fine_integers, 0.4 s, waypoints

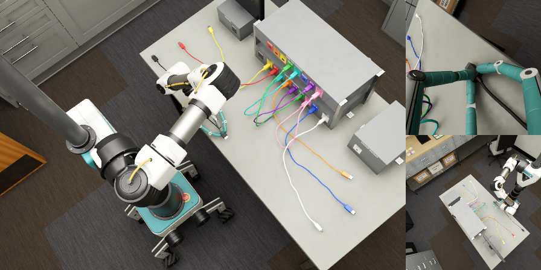R 378 -70 15, 2 -81 -59, -1 59 -81, 9, tips 0 -5 195, 15 4 198, -12 2 198. Base. Camera 144 -611 1428, 11 38 -92, 79 -60 -15
37848,-6977,1459,-229,27892,-14209,870,0,-457,19472,1451,372,19777,-1246,243,19783,0,0,0

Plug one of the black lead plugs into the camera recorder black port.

38946,-6318,5952,-1926,27316,-13985,995,0,386,19202,-1239,-605,18679,1452,-658,18600,12,4,2
